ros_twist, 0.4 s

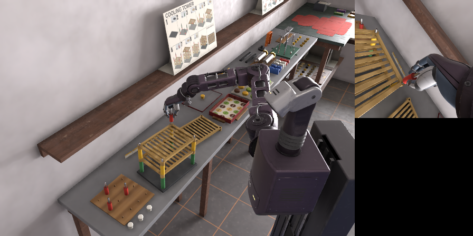R 368 -519 231, 0 0 -100, 95 -30 0, 11, tips 12 27 104, 20 51 105, 5 50 105, -9 35 48, -18 34 43. Base. Camera 374 610 1090, -2 -79 -61, -100 2 1

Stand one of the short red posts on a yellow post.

twist: {linear: {x: 0.002, y: -0.003, z: -0.011}, angular: {x: 0.00, y: 0.00, z: 0.00}}
gripper: {position: 0.000}
thumb: {thumb_x: 0.000, thumb_y: 0.000, thumb_z: 0.000}
index: {index_x: 0.000, index_y: 0.000, index_z: 0.000}
middle: {middle_x: 0.000, middle_y: 0.000, middle_z: 0.000}
ring: {ring_x: 0.000, ring_y: 0.000, ring_z: 0.000}
little: {little_x: 0.000, little_y: 0.000, little_z: 0.000}
cmd_vel: {linear: {x: 0.000, y: 0.000}, angular: {z: 0.000}}
